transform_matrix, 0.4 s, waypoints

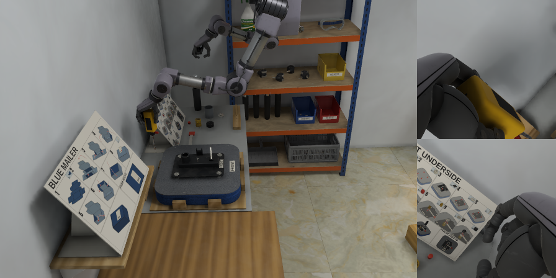R 390 -330 417, 0 0 -100, 100 1 0, 11, tips 15 28 108, 22 64 110, 5 43 74, -11 40 66, -27 38 59. L 600 266 341, 0 0 -100, -96 28 0, 36, tips 16 -22 124, 23 -73 126, 5 -73 125, -12 -66 122, -32 -67 109. Base. Camera 201 1747 1143, 8 -85 -52, -100 -5 -7
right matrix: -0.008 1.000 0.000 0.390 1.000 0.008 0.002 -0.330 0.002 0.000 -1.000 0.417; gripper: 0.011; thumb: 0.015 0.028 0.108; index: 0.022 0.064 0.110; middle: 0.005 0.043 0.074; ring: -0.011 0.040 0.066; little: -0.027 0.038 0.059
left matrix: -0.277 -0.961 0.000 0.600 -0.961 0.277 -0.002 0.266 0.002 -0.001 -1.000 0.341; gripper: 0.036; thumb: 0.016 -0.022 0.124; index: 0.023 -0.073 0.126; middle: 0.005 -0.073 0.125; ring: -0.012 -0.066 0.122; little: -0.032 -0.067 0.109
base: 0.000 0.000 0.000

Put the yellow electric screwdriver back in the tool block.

right matrix: -0.008 1.000 -0.001 0.389 1.000 0.008 0.003 -0.330 0.003 -0.001 -1.000 0.417; index: 0.023 0.064 0.110
left matrix: -0.150 -0.989 0.000 0.634 -0.989 0.150 0.003 0.281 -0.003 0.000 -1.000 0.341; gripper: 0.020; thumb: 0.021 -0.062 0.109; index: 0.021 -0.047 0.116; middle: 0.004 -0.058 0.120; ring: -0.013 -0.065 0.122; little: -0.033 -0.067 0.109
